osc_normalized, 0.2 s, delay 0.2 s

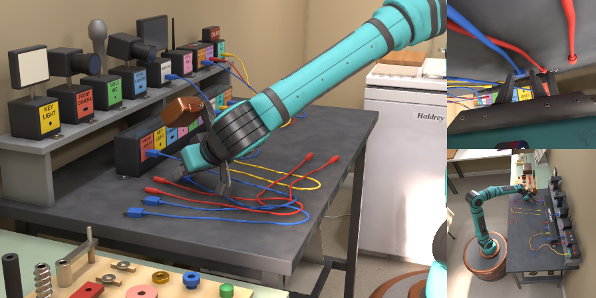R 663 318 21, 66 -43 -61, 54 84 0, 33. Camera 211 1380 463, 31 -89 -32, -94 -33 1

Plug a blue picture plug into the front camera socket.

[0.000, 0.000, 0.002, 0.000, 0.000, 0.000, 0.40]
